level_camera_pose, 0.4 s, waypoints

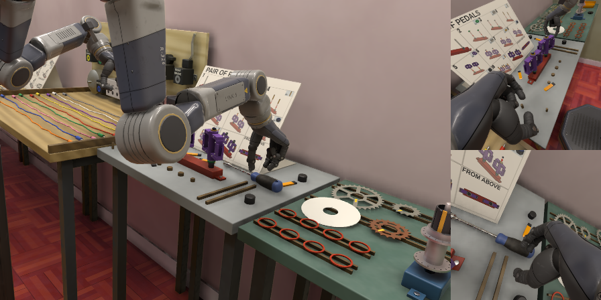R 121 318 907, -11 99 5, 82 7 56, 38, tips 15 19 124, 23 73 125, 6 73 125, -10 40 66, -22 39 60. L -318 210 1156, 2 88 -47, -100 0 -6, 14, tips 18 -27 106, 17 -67 108, 6 -44 74, -10 -40 66, -21 -39 60. Base. Camera 390, 3 30 95, 100 -9 0
R530580477489599505582507556038t500500500i500500500m500500500r500500500l500500500 L420552539502588453400500494014t500500500i500500500m500500500r500500500l500500500 B500500500

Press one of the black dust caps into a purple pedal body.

R528579470493600503586505550022t501515497i499491498m500492498r500500497l501500497 L421553539503588453400500494014i501500500
